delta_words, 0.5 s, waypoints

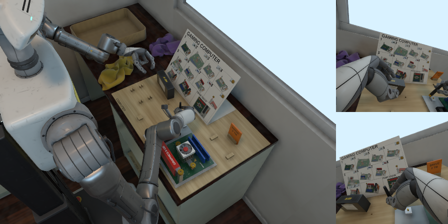R 64 1006 791, -21 61 76, 96 -1 27, 1, tips 16 37 134, 17 59 136, 7 49 68, -11 46 60. L -98 948 1002, 51 64 -58, -75 0 -66, 33, tips 14 -26 134, 25 -75 135, 7 -75 135, -11 -43 71. Base. Camera 1133, 0 79 61, 100 0 0

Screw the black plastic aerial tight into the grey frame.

R right 17 down 8 near 35 tipaway 0 close 1t502517494i503484493m500500500r500499500 L right 0 close 1t500500500i500500500r500500500 B500500500
